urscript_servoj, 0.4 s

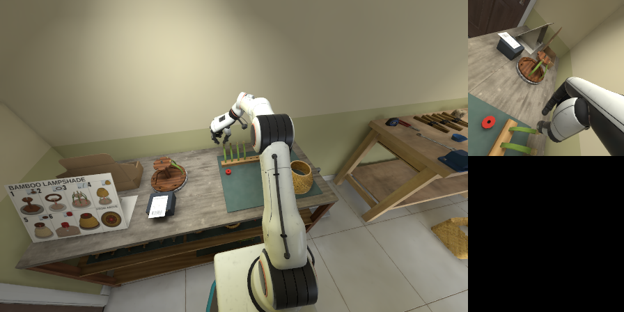R joints 5 44 66 19 79 -131, 764 74 205, 16 -1 -99, 10 100 1, 5, tips 21 47 177, 22 86 178, 9 62 105, -14 57 94, -30 55 85. Torso joints 573. Base. Camera 23 141 823, 69 -14 -71, -19 -98 0
servoj([0.0872, 0.7639, 1.1606, 0.3314, 1.3715, -2.2787])
rq_move(245)
set_thumb([0.021, 0.047, 0.177])
set_index([0.022, 0.086, 0.178])
set_middle([0.009, 0.062, 0.105])
set_ring([-0.014, 0.057, 0.094])
set_little([-0.030, 0.055, 0.085])
set_torso([0.573])
set_base([0.000, 0.000, 0.0000])

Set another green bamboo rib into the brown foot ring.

servoj([0.1389, 0.8546, 1.0913, 0.3370, 1.4661, -2.4846])
set_thumb([0.021, 0.048, 0.176])
set_index([0.023, 0.085, 0.178])
set_base([0.000, 0.000, 0.0003])
